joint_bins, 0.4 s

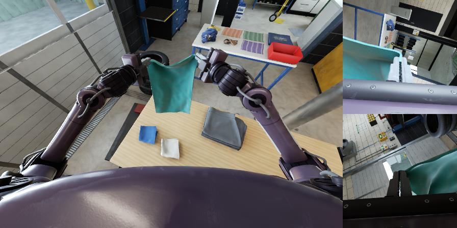R joints 20 41 -20 128 -20 -44 -14, 586 -115 1352, 92 35 -16, -26 24 -94, 2. L joints 19 39 -21 126 -22 -42 -24, 590 103 1329, 90 -38 -21, 25 8 96, 3. Torso joints 942. Base. Head 0 58. Camera 125 0 1638, 53 0 -85, 0 -100 0

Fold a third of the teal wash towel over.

137 139 118 128 130 129 95 0 132 132 122 136 145 117 106 1 128 128 128 128 128 128
